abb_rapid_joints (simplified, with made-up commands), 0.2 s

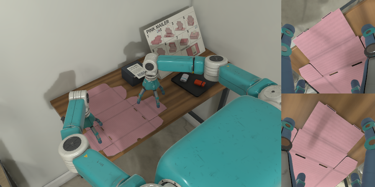R joints 72 32 -67 57 82 -86 -129, 570 -193 866, -7 3 -100, -97 22 8, 126, tips 0 -73 123, 72 0 123, 0 72 123, -72 0 123. L joints 75 26 -69 49 83 -86 -135, 580 174 863, -8 -1 -100, 98 17 -8, 126, tips 0 73 123, 73 0 123, 0 -73 123, -73 0 123. Torso joints 455. Base. Camera -144 467 1841, 55 -46 -70, -64 -77 -1
T_ROB_R: MoveAbsJ [72.3,31.6,-66.7,57.0,82.0,-86.3,-129.4], v10, fine, tool0;
T_ROB_R: g_MoveTo 126.1;
T_ROB_R: Set_thumb [0.0,-72.6,123.2];
T_ROB_R: Set_index [72.4,0.0,123.3];
T_ROB_R: Set_middle [0.0,72.4,123.3];
T_ROB_R: Set_ring [-72.4,0.0,123.3];
T_ROB_L: MoveAbsJ [75.0,26.3,-68.9,49.0,82.7,-85.8,-134.6], v10, fine, tool0;
T_ROB_L: g_MoveTo 126.1;
T_ROB_L: Set_thumb [0.0,72.7,123.1];
T_ROB_L: Set_index [72.8,0.0,123.1];
T_ROB_L: Set_middle [0.0,-72.8,123.1];
T_ROB_L: Set_ring [-72.8,0.0,123.1];
Set_torso [455.4];
Set_base [0.0,0.0,0.0];

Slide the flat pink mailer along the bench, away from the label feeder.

T_ROB_R: MoveAbsJ [70.5,27.9,-67.2,50.8,80.8,-83.6,-132.0], v200, fine, tool0;
T_ROB_R: Set_index [72.3,0.0,123.3];
T_ROB_L: MoveAbsJ [73.9,20.8,-69.2,38.5,82.0,-83.4,-139.6], v300, fine, tool0;
